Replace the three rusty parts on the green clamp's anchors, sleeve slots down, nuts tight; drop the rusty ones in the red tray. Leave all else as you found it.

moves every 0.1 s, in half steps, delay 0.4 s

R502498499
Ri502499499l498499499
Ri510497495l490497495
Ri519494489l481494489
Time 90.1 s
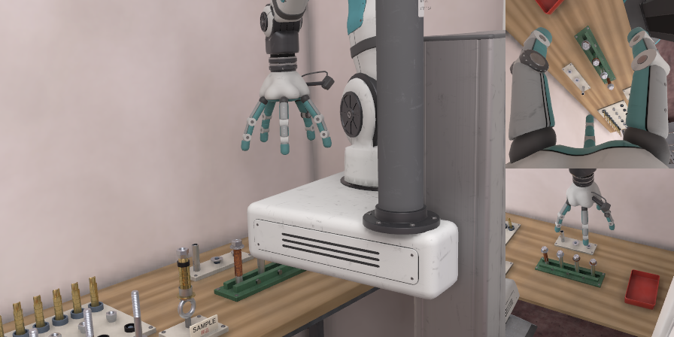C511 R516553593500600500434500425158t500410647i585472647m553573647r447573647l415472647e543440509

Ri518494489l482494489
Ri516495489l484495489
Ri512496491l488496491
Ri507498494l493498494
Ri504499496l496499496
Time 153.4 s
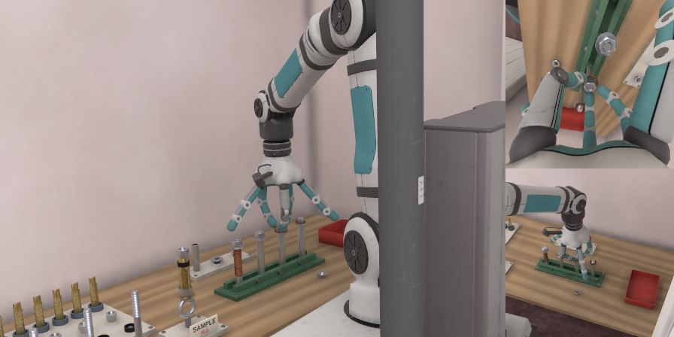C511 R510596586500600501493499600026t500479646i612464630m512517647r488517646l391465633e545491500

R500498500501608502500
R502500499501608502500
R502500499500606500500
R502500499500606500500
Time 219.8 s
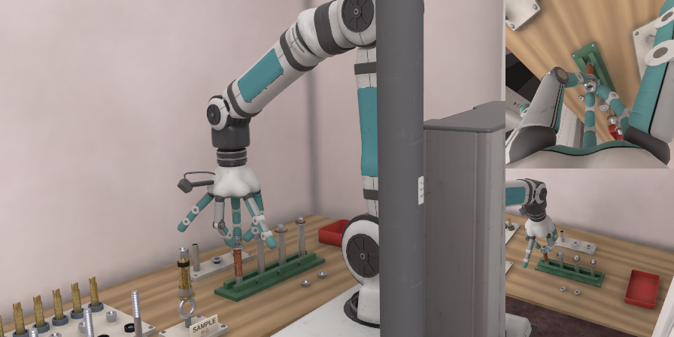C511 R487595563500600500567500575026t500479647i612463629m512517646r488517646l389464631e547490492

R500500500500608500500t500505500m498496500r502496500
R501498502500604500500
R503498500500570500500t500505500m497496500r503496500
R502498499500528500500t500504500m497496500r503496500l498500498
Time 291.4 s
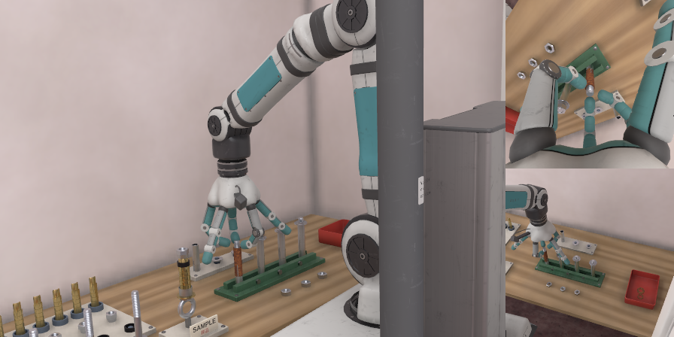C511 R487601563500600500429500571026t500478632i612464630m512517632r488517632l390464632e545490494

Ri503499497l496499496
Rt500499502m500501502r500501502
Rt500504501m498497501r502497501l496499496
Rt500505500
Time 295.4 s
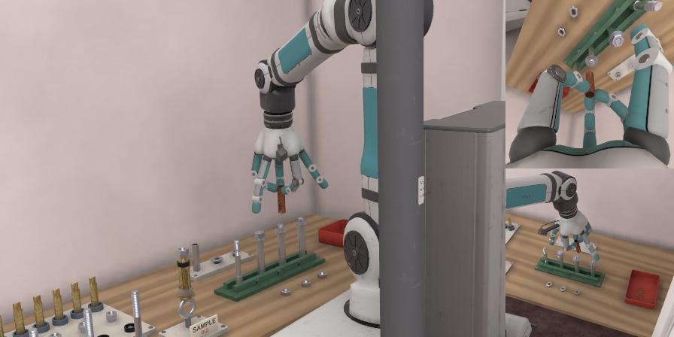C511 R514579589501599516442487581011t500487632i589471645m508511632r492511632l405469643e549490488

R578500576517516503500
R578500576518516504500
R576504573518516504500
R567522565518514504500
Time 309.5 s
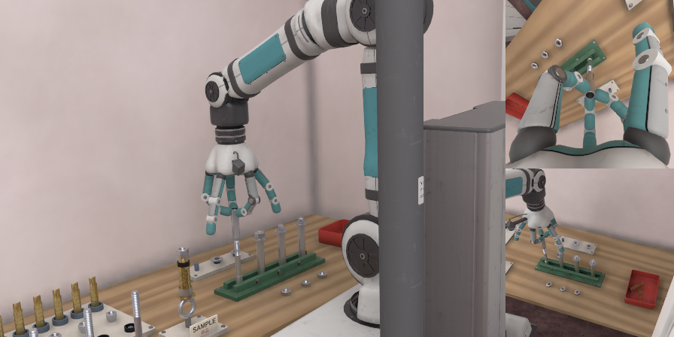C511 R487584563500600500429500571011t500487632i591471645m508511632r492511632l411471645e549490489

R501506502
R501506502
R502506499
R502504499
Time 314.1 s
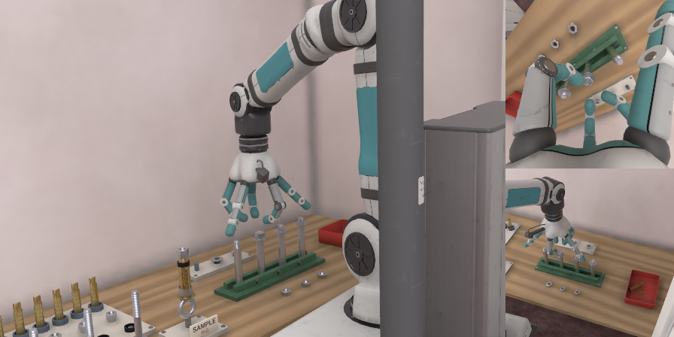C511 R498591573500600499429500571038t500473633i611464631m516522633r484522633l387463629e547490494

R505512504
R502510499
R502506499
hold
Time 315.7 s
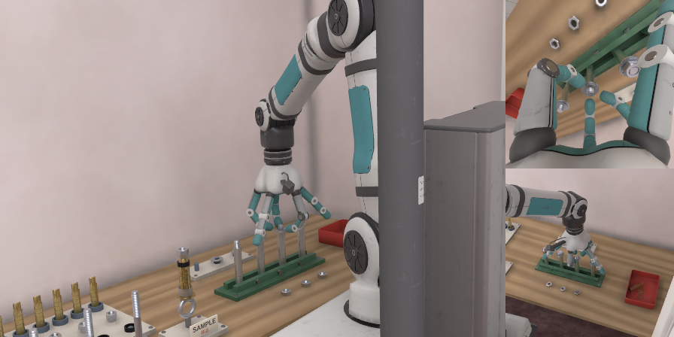C511 R511601586500600500429500571032t500477631i610464632m514520632r486520632l388464630e544491502

Rt500510500i502499498m494492500r506493500
Rt500504500m497496500r503496500
Rt500499500
Rt500502498m499498498r501498498l499500499
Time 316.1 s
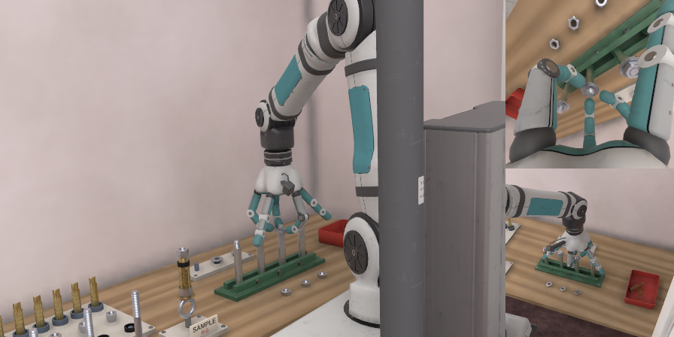C511 R511601586500600500429500571030t500477633i610464631m514519632r486519632l388464630e544491503

Rt500504497i498501502m498497497r502497497l502500502
Ri494502505l506502505
Ri492503507l507502506
Rl507502505
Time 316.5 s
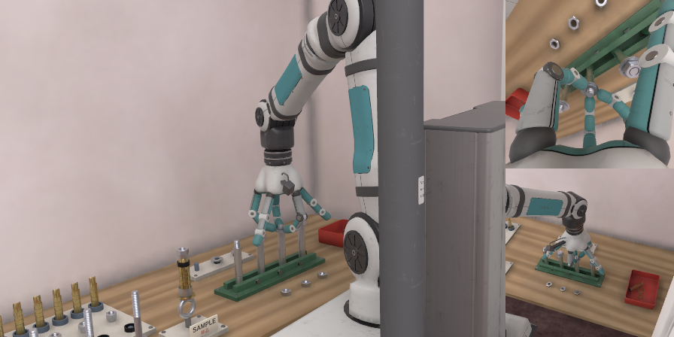C511 R511601586500600500429500571022t500481633i611464631m511515633r488515633l389464631e544491502

Ri494502505l506502505
Rl505502504
Rl505502504
Ri498501501l502501502
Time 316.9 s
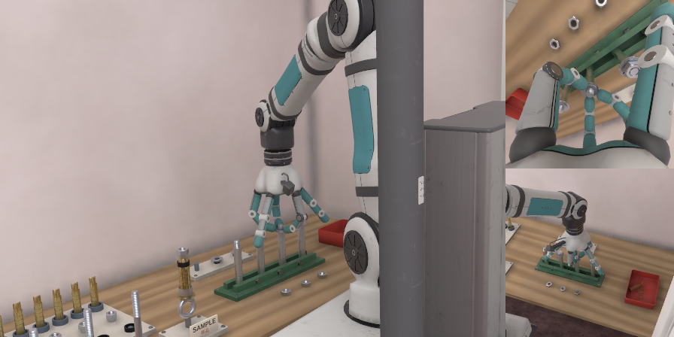C511 R511601586500600500429500571022t500481633i606466636m511515633r488516633l395466636e544491503

hold
hold
Ri496501502
R500500500i495501503m497497497
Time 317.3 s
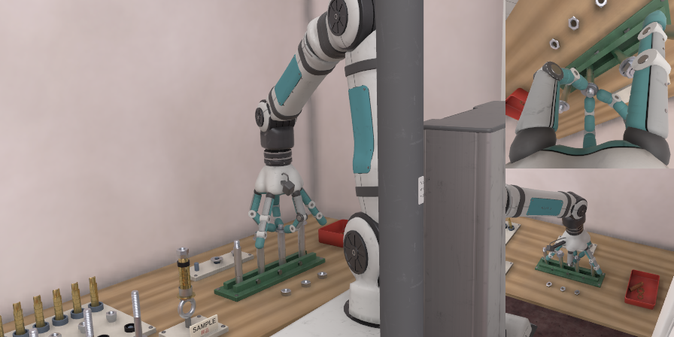C511 R511601586500600500429500571022t500481633i601467639m511515633r488516633l401468641e544491503

Ri494502503
hold
Ri496501502
Ri496501502
hold
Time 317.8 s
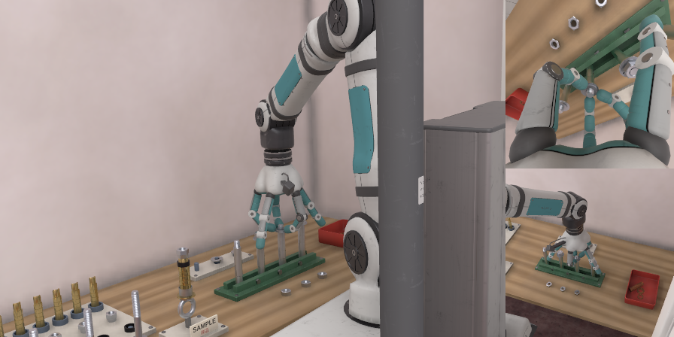C511 R511601586500600500429500571022t500481633i597469641m511515633r488516633l403469642e544491503

R501496502
R503488500
R502476499
R499466498
R490464490
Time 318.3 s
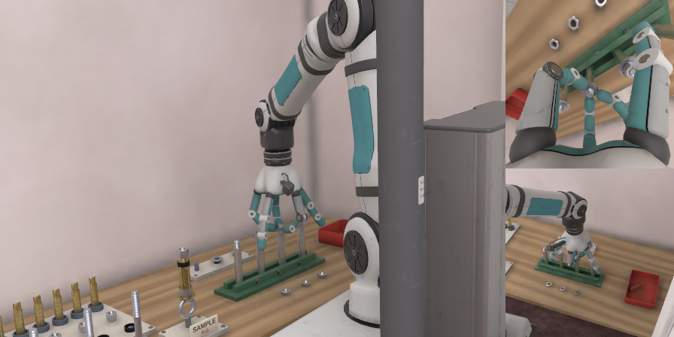C511 R510601586500600500429500571022t500481633i591470645m511515633r488516633l403469642e544491503

R478466477
R459474458
R446484443
R438494436
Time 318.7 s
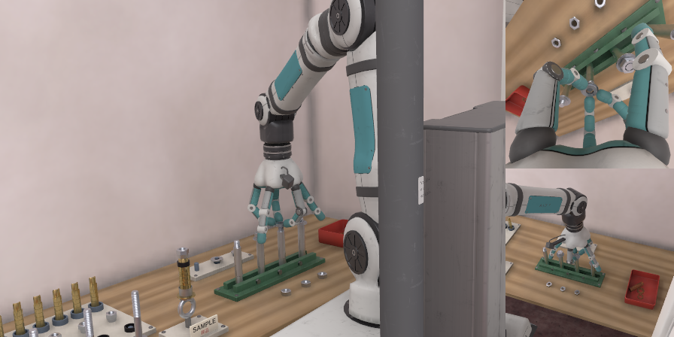C511 R510597586500600500429500571022t500481633i590471645m511515633r488515633l403469642e545491501

R438498436
R446504443
R455508456
R469514468
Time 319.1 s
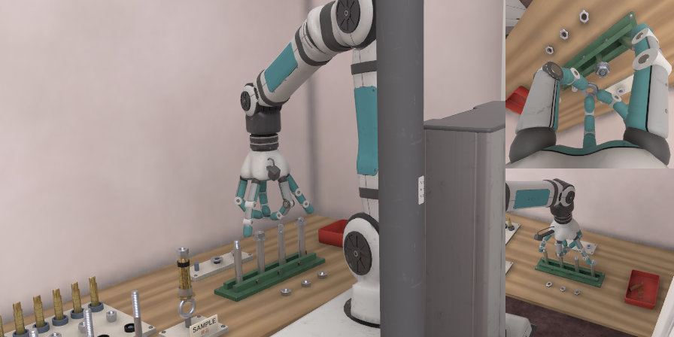C511 R502591578500600500429500571022t500481633i590471645m511515633r488515633l403469642e546490495

R480516480
R493516490
R499514498
R501508502
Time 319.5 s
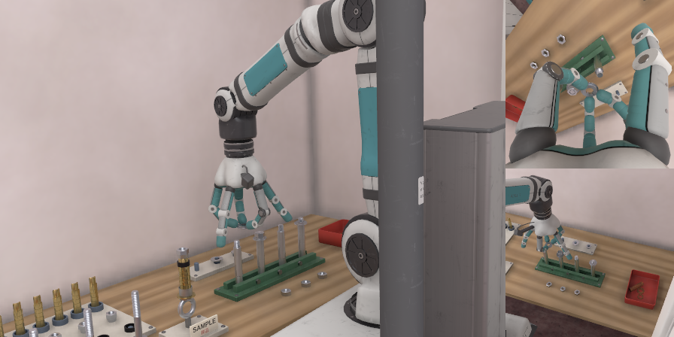C511 R490592566501600500430500571022t500481633i590471645m511515633r488515633l403469642e547490492

R503504500
hold
hold
hold
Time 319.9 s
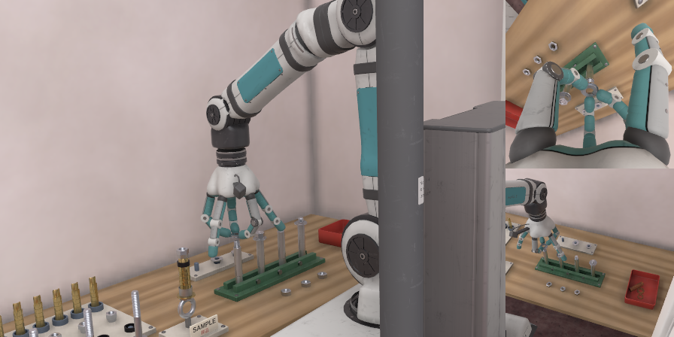C511 R487596563500600500429500571022t500481633i590471645m511515633r488515633l403469642e547490493

R500500500
R500502500
R500504500
R503504500
R503504500
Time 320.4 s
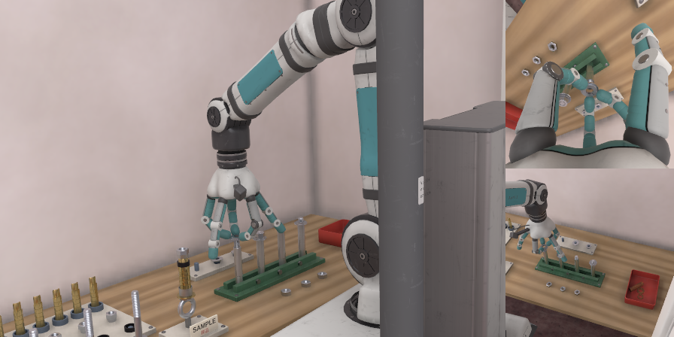C511 R487596563500600500429500571022t500481633i590471645m511515633r488515633l403469642e546490493

R503506500
R502506499
R500506500
R500506500
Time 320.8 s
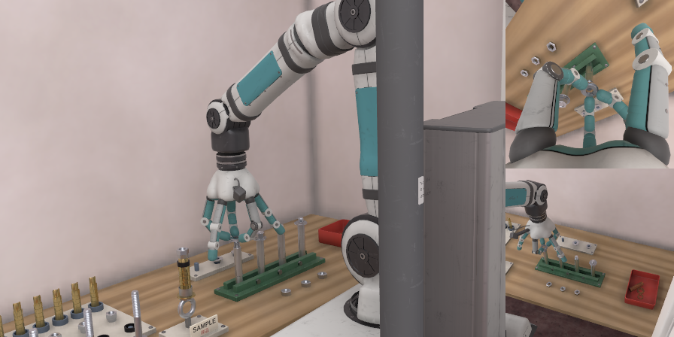C511 R487597563500600500429500571022t500481633i590471645m511515633r488515633l403469642e546490493

R503508500
R503508500
R503506500
R500504500t500502499m499499499r502499499l499500499
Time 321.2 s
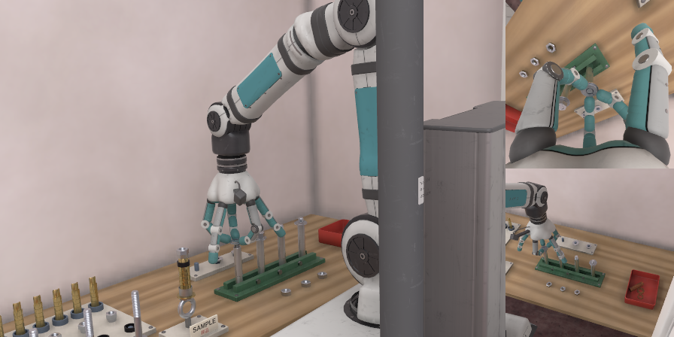C511 R487599563500600500429500571022t500481633i590471645m511515633r488515633l403469642e546490494

Rt500499500m500499500r500499500l499500500
Rm500501500r500501500
R503498500m501501500r499501500l499499499
Rt500498500i503499499m501502500r499502500l497499498
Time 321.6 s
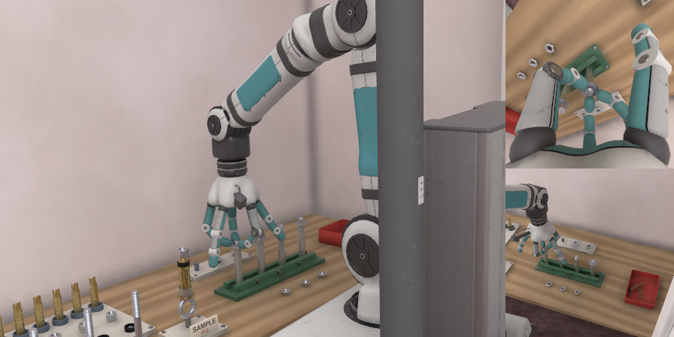C511 R487600563500600500429500571022t500481633i590471645m511515633r488515633l403469642e545490494

Rt500495500i513496493m503504500r497504500l491497494
Rt500493500i516495490m504506500r496506500l490497493
Ri515495489r497505500l489496491
Ri510497491r498503500l494498495
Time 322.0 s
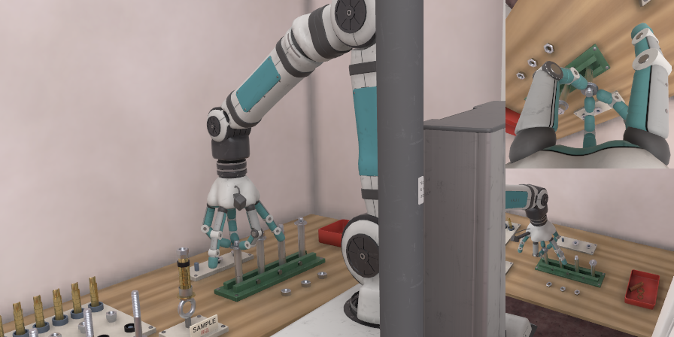C511 R487601563500600500429500571023t500481633i590471645m511516633r488516633l403469642e545490494

Ri508497493l496499496
Rl496499497
hold
Ri501500499
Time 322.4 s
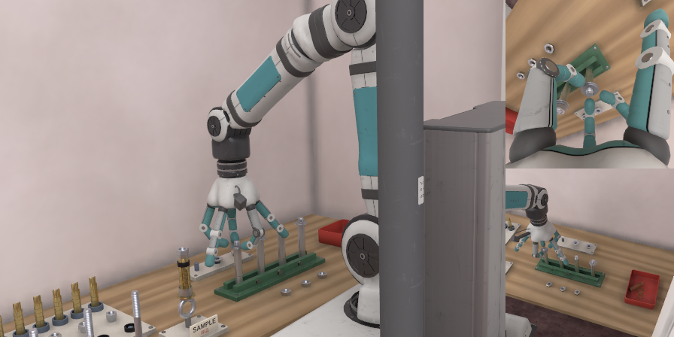C511 R487601563500600500429500571033t500475633i602467638m514520633r485520633l395466636e545490494

Rl497499497
hold
R503492500
R503480500500498500500
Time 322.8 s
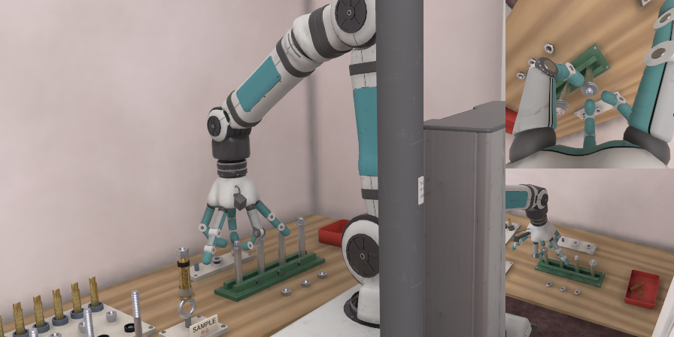C511 R487601563500600500429500571038t500473633i612463630m516522633r484522633l390465632e545490494

R499466508500488500500
R494456522500476500500
R484460546500464500500
R474476576500450500500
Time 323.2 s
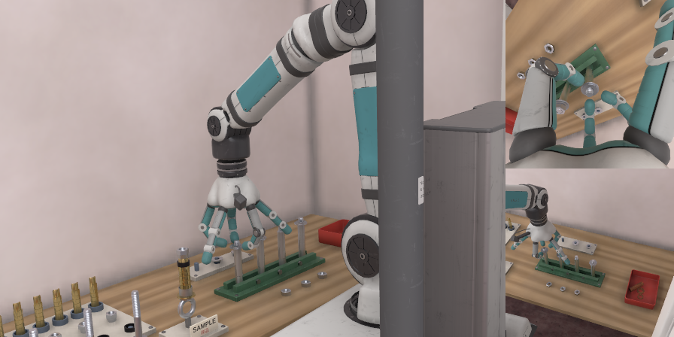C511 R487600563500600500429500571038t500473633i612464629m516522633r484522633l388464630e545490494

R465490598500442500500
R464498606500440500500
R466512599501442502500
R471532586501446502500
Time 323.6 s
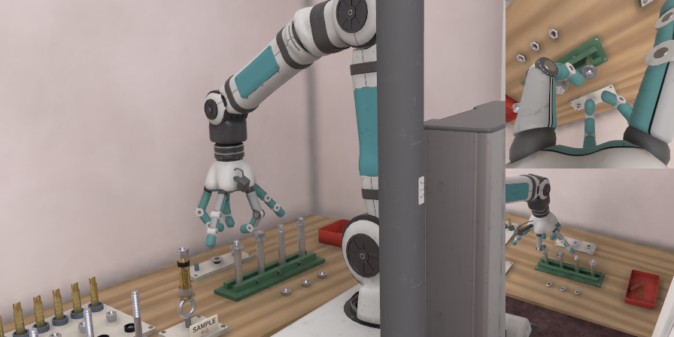C511 R485592568500600500419500558038t500473633i612464629m516522633r484522633l387464629e544490495

R478556565503462500500
R486580542503482500500
R494582522
R499568508
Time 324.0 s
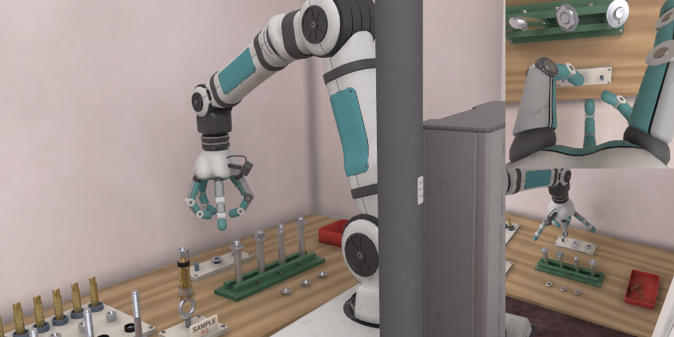C511 R477592589500600499402500518038t500473633i612464629m516522633r484522633l387464629e533494512

R501546502
R502528499
R502514499
R500508497500500500500
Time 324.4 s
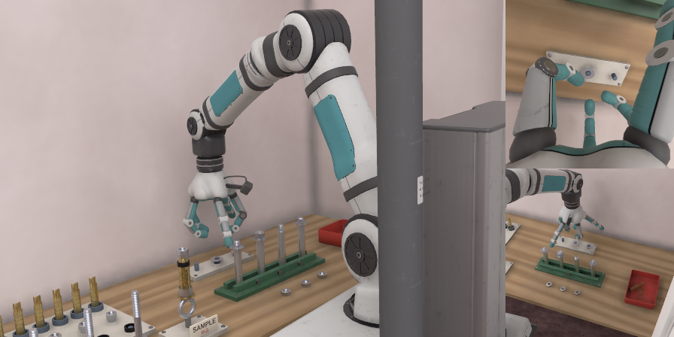C511 R473607600500600500400500500038t500473633i612464629m516522633r484522633l387464629e525500524

hold
hold
hold
hold
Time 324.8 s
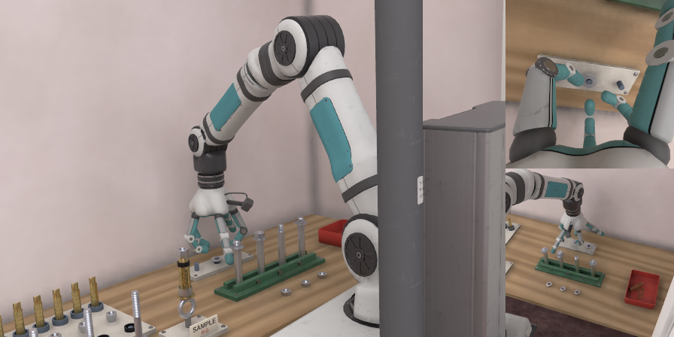C511 R473615600500600500400500500038t500473633i612464629m516522633r484522633l387464629e524502527

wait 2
R503510500t500501500m500499500
R504520502t500503499i498501502m498498499r502498499l502500502
R504522502t500502500i501500500m499499500r501499500l500499500
R504516499t500501499m499499499r501499499l501500500
R503510498t500500501m500499500r500499500l499500499
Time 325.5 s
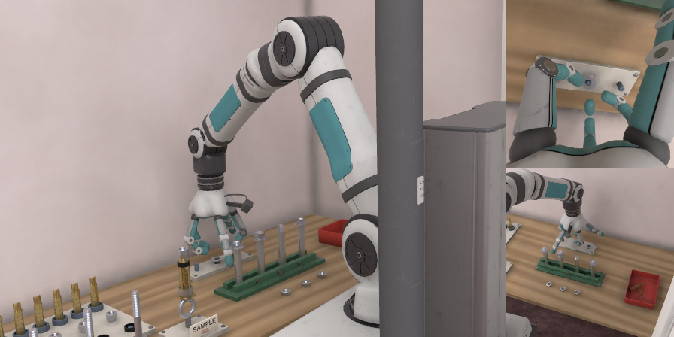C511 R473615600500600500400500500038t500473633i612464629m516522633r484522633l387464629e523502527

R502506499t500499500l499500499
hold
hold
Rt500502500m499499500r501499500
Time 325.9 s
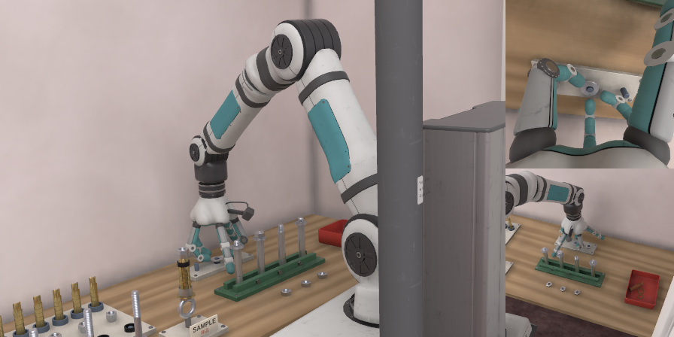C511 R474620601500600500400500500034t500475632i613464629m515521632r485521632l389463630e522503529

Rt500506500m497496500r503496500
Rt500509500m495494500r505494500
Rr506492500
Rt500501499i498500501m499498499r501499499l501501501
Rt500502497i495501504m499498497r501498497l506502505
Ri494502505m499498497
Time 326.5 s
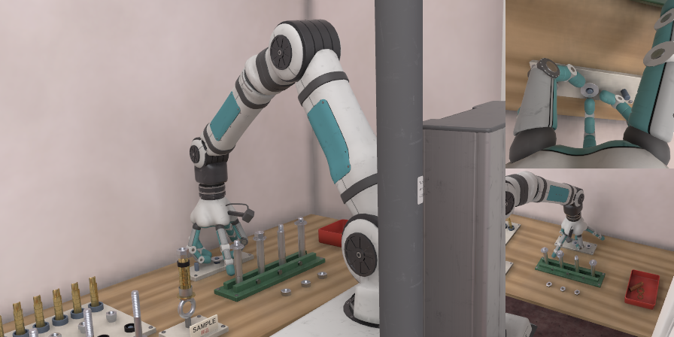C511 R474621601500600500400500500031t500477633i613464629m514519632r486519632l387463629e522504529

Rt500505497i494502505m497496498r502496498l506502505
Rt500505498i494502505l506502505
Ri494502505l506502505
Ri494502504m498496498l506502504
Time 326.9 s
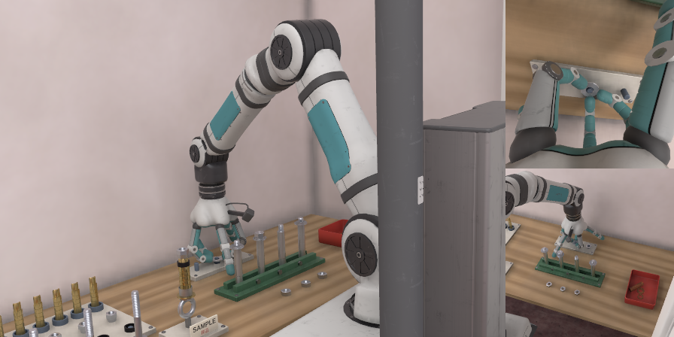C511 R474620601500600500400500500023t500480633i612464630m512516633r489516633l388464629e522504529

Ri494502504l506502504
Ri494502504l507502504
Ri493502504l507502504
R503496500i493502504l507502504
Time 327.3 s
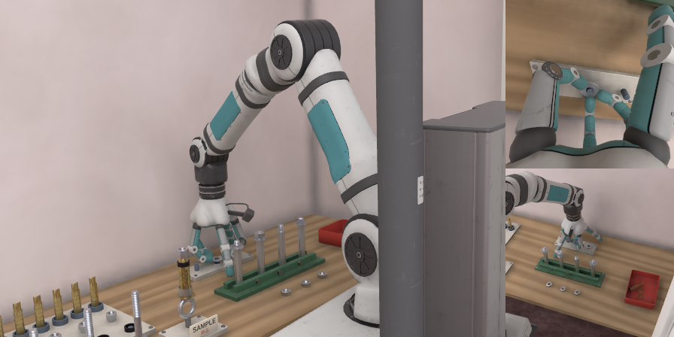C511 R474620601500600500400500500023t500481633i604466636m511516633r489516633l396466636e522504529

R503494500i494502503l506502503
R502488499i495502503l505502503
R502480499
R502468499
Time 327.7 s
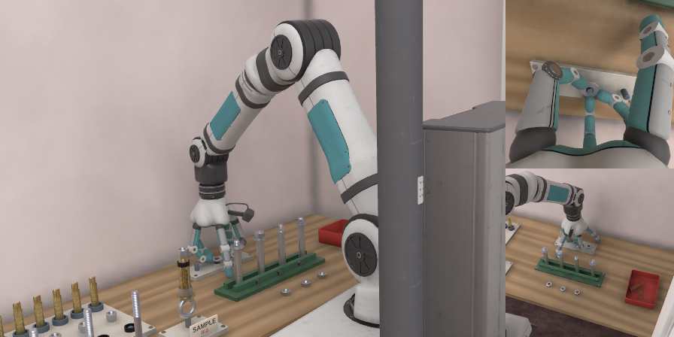C511 R474620601500600500400500500023t500481633i597468641m511516633r489516633l404469641e522504529

R504456499
R509434496
R517418493500502500500
R533410488500512500500
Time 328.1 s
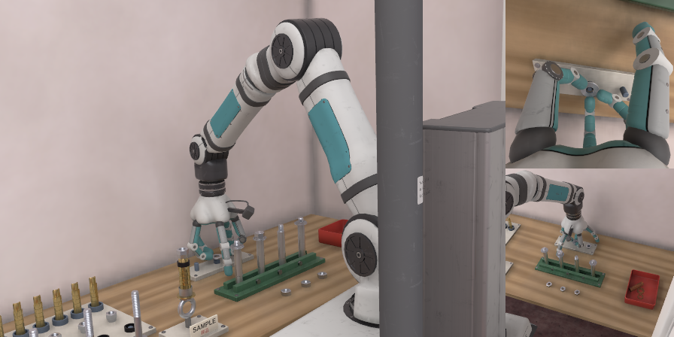C511 R474618601500600500400500500023t500481633i590471645m511516633r489516633l410471645e523503528

R550418481500526500500
R570438474500544500500
R584460466497558500500
R591480465497562500500
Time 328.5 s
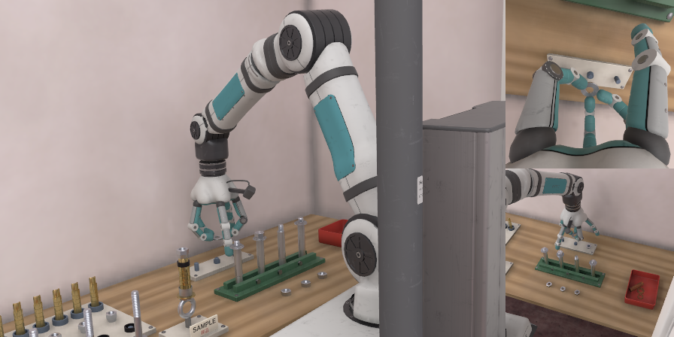C511 R475608600500600500400500500023t500481633i590471645m511516633r489516633l410471645e527499523

R591496465500562500500
R582504467500554500500
R569508472499544498500
R549514482499528498500
